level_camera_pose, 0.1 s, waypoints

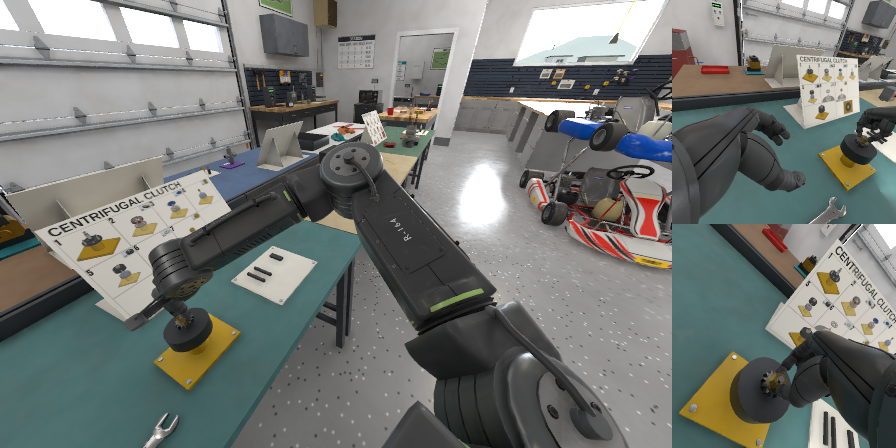R -322 415 287, 0 100 0, -87 0 50, 2, tips 5 29 103, 14 50 105, 6 37 52, -9 35 47, -18 35 43. L -422 338 44, 41 67 62, 83 0 -55, 46, tips 13 -10 105, 20 -68 105, 5 -69 106, -8 -33 55, -18 -33 50. Base. Camera 540, 0 54 84, 100 0 0
R419604322500600500413500550002t500500500i500500500m500500500r500500500l500500500 L394585261541567562583500445046t500500500i500500500m500500500r500500500l500500500 B500500500

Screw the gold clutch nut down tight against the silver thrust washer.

R420604322500600500431500572000t516529486i505473485r501499501 L395584261541567562583500444046m500501500r500500499 B500500501
